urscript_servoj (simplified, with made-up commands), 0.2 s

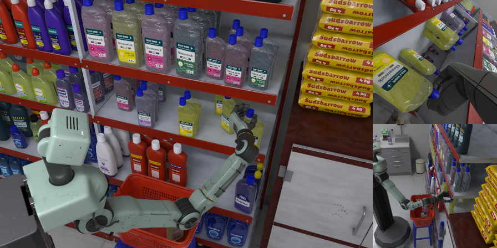R joints 1 49 85 67 -69 -130, 851 189 1268, 93 36 -3, -36 93 0, 28, tips 21 34 148, 28 82 150, 6 81 150, -16 75 145. Torso joints 609. Base. Camera -6 -753 2247, 38 67 -64, 87 -50 0
servoj([0.0144, 0.8508, 1.4899, 1.1607, -1.2105, -2.2748])
rq_move(193)
set_thumb([0.021, 0.034, 0.148])
set_index([0.028, 0.082, 0.150])
set_middle([0.006, 0.081, 0.150])
set_ring([-0.016, 0.075, 0.145])
set_torso([0.609])
set_base([0.000, 0.000, 0.0000])

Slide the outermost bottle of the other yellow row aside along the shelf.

servoj([0.0152, 0.8492, 1.4890, 1.1609, -1.2108, -2.2759])
rq_move(194)
set_thumb([0.021, 0.035, 0.148])
set_index([0.027, 0.081, 0.150])
set_ring([-0.016, 0.076, 0.145])
set_base([0.000, 0.000, -0.0004])
